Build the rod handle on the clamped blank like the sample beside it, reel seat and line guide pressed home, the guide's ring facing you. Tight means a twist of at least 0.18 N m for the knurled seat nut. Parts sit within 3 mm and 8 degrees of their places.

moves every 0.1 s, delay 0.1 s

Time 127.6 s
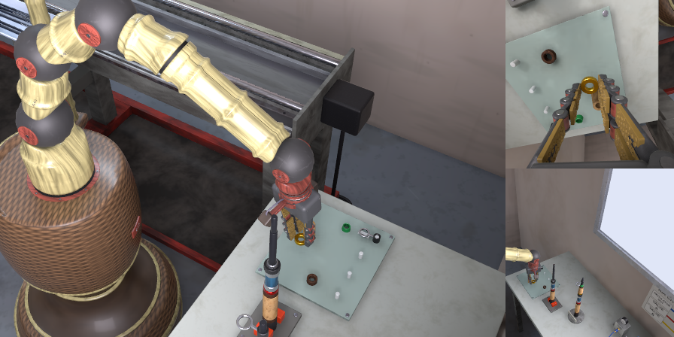C548 R524773447513598512431501572027e430657480

R496465491500514500500
R495465488501518500500
R494457485500520500500
R493453484500520500500
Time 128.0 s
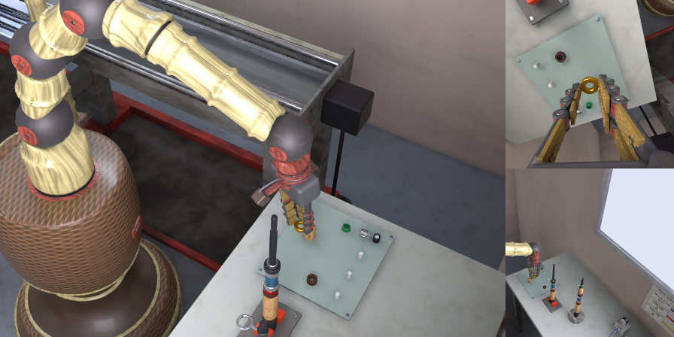C548 R523757443515598510444500583027e424652482

R493454484500520500500
R493454484500520500500
R493454484500520500500
R493454485500519500500
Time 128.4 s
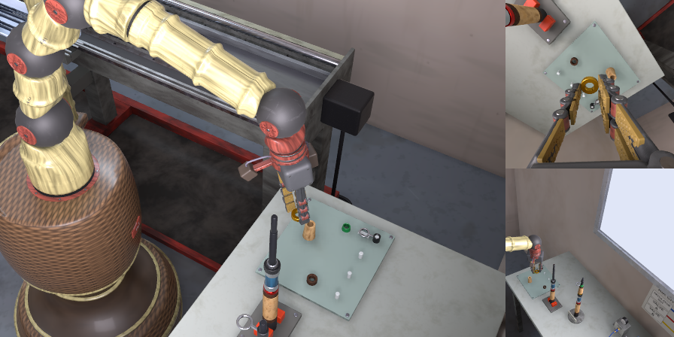C548 R520738437517598505471500596027e419648483

R493454485500519500500
R493455484500520500500
R493454484500520500500
R493455485500520500500
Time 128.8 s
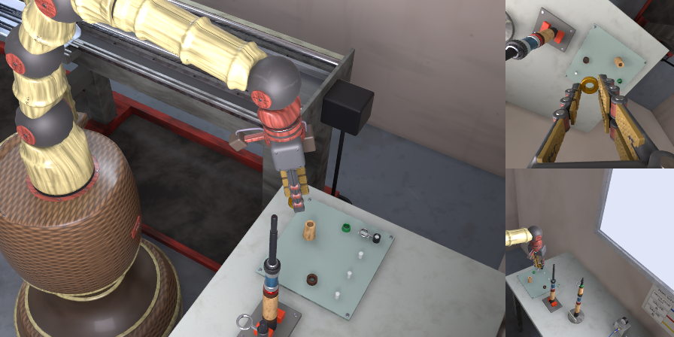C548 R518719430518598501498500600027e415645483

R494455486499520500500
R494461487499520500500
R495468489500519500500
R495476492500519500500
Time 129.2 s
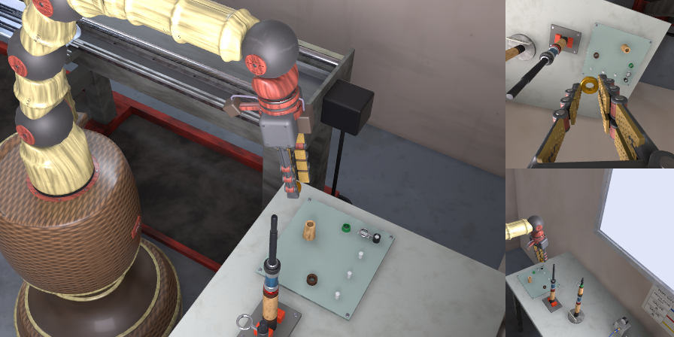C548 R516702424517598495527500596027e415645483

R495480491500518500500
R493476486500514500500
R490470477500508500500
R487471469500504500500
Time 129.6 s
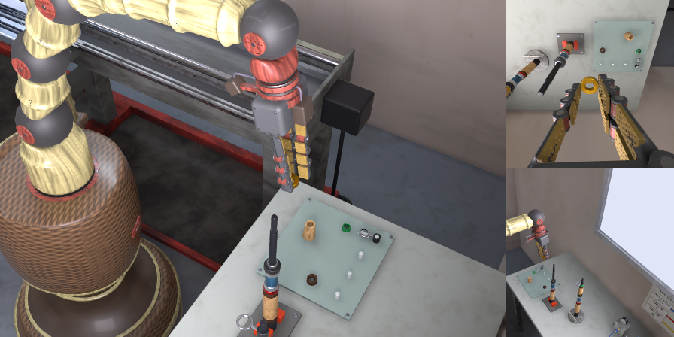C548 R514693419515598491550500587027e417645481

R485478465
R487486468
R489492475
R492497484
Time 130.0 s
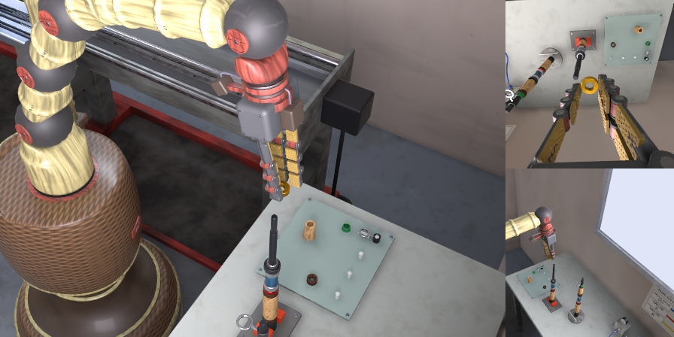C548 R508683404515598492553499585027e420649471

R495498492
R498498498
hold
R499498501
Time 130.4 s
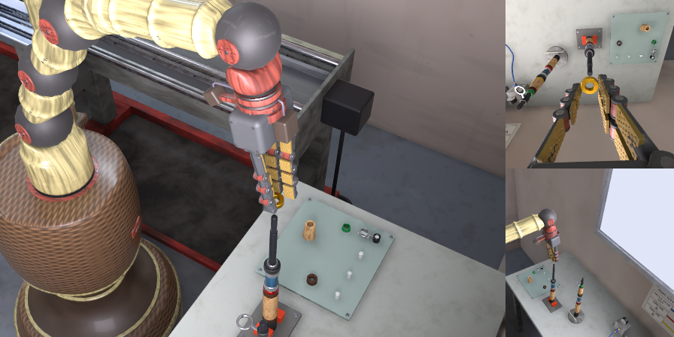C548 R507683400515598491553500585027e420650470

hold
R499499501
R499503502
R499509503
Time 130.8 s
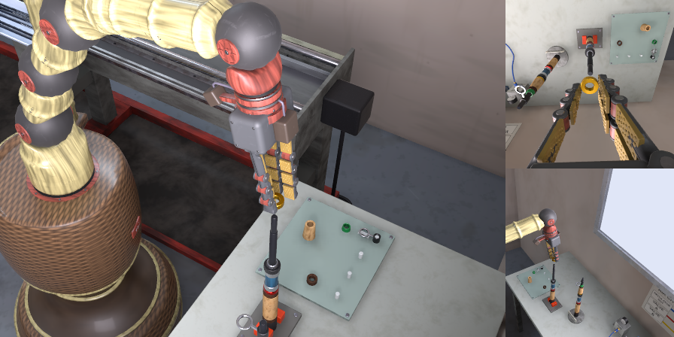C548 R507683400515598491553500585027e421650470

R498515503
R498520502
R499521501
R499521501
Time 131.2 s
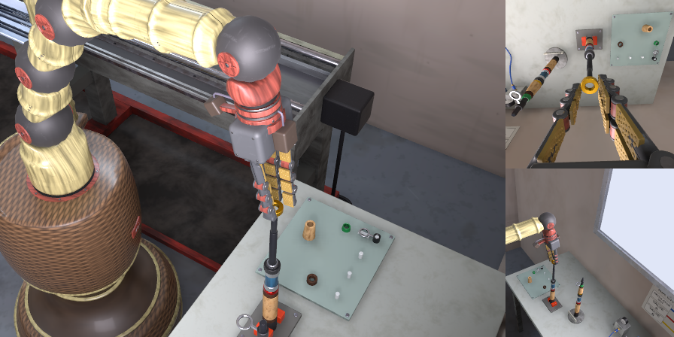C548 R507690400515598491553500585027e418648472

R499520502
R499520502
R499520502
R499521501
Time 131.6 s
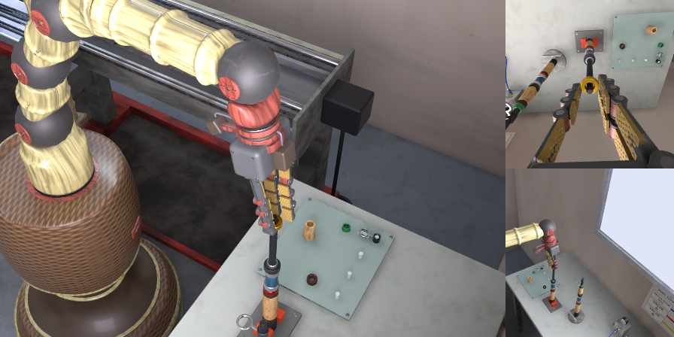C548 R507700400515598491553500585027e416648473

R499526501
R499531501
R498534502
R498533502
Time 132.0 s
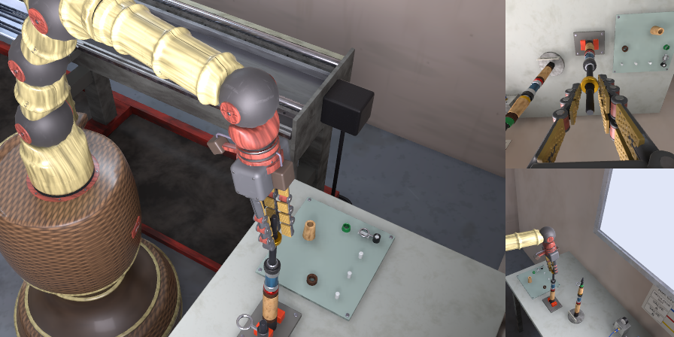C548 R507712400515598491553500585027e415648474

R499528501
R499521501
R499514501
R499507502500499500513
